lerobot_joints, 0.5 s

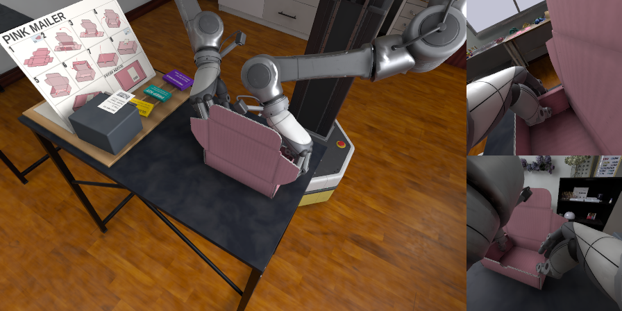R joints 44 48 -85 91 -25 -20 139, 626 -88 814, 10 59 -80, 99 6 16, 20, tips 16 33 134, 26 69 136, 7 69 135, -11 43 72. L joints 51 10 -75 67 26 -108 161, 652 89 773, 25 7 -97, 0 -100 -7, 14, tips 16 -32 133, 25 -63 136, 7 -62 136, -11 -46 60. Torso joints 783. Base. Camera 1060 160 1308, -57 -28 -78, -52 85 7
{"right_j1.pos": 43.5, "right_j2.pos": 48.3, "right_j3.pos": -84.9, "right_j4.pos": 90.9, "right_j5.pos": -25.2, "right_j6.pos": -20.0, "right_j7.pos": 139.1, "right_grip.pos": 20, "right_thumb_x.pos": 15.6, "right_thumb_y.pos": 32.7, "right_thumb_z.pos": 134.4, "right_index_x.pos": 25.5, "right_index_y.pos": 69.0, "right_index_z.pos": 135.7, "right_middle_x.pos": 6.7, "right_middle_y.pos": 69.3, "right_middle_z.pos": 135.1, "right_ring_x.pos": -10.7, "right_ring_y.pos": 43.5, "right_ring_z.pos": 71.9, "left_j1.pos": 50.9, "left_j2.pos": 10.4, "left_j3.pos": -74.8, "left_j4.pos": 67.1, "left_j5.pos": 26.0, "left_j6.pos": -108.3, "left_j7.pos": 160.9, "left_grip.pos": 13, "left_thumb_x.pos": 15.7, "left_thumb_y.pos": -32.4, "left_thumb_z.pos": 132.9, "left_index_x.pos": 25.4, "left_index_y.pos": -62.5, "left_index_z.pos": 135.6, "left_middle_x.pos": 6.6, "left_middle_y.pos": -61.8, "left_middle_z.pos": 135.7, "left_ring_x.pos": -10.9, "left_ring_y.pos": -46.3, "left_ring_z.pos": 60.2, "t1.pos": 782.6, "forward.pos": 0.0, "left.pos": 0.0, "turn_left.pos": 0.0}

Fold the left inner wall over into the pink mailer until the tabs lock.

{"right_j1.pos": 43.6, "right_j2.pos": 47.3, "right_j3.pos": -85.5, "right_j4.pos": 88.9, "right_j5.pos": -24.3, "right_j6.pos": -18.9, "right_j7.pos": 139.0, "right_grip.pos": 28, "right_thumb_x.pos": 15.6, "right_thumb_y.pos": 29.8, "right_thumb_z.pos": 135.0, "right_index_x.pos": 25.3, "right_index_y.pos": 68.5, "right_index_z.pos": 135.2, "right_middle_x.pos": 5.7, "right_middle_y.pos": 81.2, "right_middle_z.pos": 141.0, "right_ring_x.pos": -10.7, "right_ring_y.pos": 43.5, "right_ring_z.pos": 71.3, "left_j1.pos": 53.1, "left_j2.pos": -0.3, "left_j3.pos": -82.2, "left_j4.pos": 45.7, "left_j5.pos": 24.3, "left_j6.pos": -109.1, "left_j7.pos": 162.4, "left_grip.pos": 0, "left_thumb_x.pos": 17.8, "left_thumb_y.pos": -59.6, "left_thumb_z.pos": 123.1, "left_index_x.pos": 22.1, "left_index_y.pos": -46.3, "left_index_z.pos": 128.5, "left_middle_x.pos": 5.8, "left_middle_y.pos": -46.3, "left_middle_z.pos": 127.0, "left_ring_x.pos": -10.8, "left_ring_y.pos": -46.3, "left_ring_z.pos": 60.2, "t1.pos": 781.0, "forward.pos": 0.0, "left.pos": 0.0, "turn_left.pos": 0.0}
